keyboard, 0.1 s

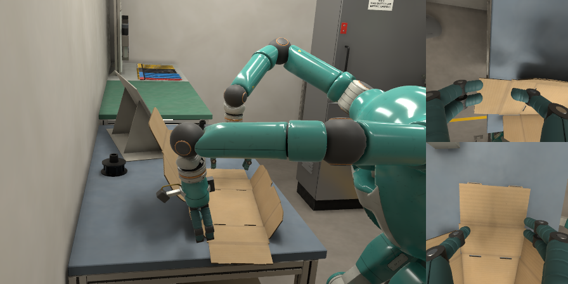R 82 517 1356, -1 100 1, 99 1 17, 92, tips 0 -55 146, 12 54 147, -12 54 147. L -2 497 878, 15 97 19, -21 -15 96, 42, tips 0 30 130, 12 -29 131, -12 -30 131. Base. Camera 566, 1 31 95, 100 -5 0

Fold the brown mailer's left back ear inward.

R> f8 w5 e2 L> a5 f4 w2 e2
